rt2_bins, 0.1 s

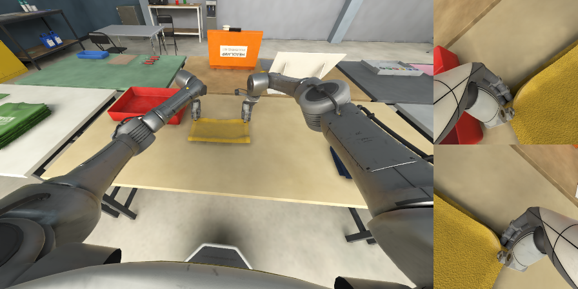R 799 -89 41, -37 0 -93, 93 3 -37, 11, tips 17 40 133, 25 68 135, 7 66 135, -11 65 131. L 790 193 41, -37 0 -93, -93 1 37, 13, tips 17 -38 133, 25 -67 135, 6 -68 135, -11 -65 131. Base. Head 6 49. Camera 136 8 575, 65 6 -76, 10 -100 0

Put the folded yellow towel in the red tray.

0 129 128 128 128 123 127 222 128 128 128 128 128 128 128 128 128 128 128 128 129 128 128 129 124 128 217 128 128 128 128 127 128 128 128 128 128 128 128 128 128 128 128 128
